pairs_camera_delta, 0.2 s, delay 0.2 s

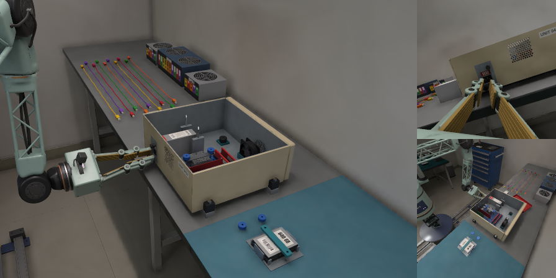R -209 58 1173, 87 -22 45, 42 80 -42, 19. Base. Camera 1512, 5 -85 -52

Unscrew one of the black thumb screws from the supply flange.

position x=+1 y=+4 z=-1 rotation rx=+21.4 ry=-5.1 rz=+11.0
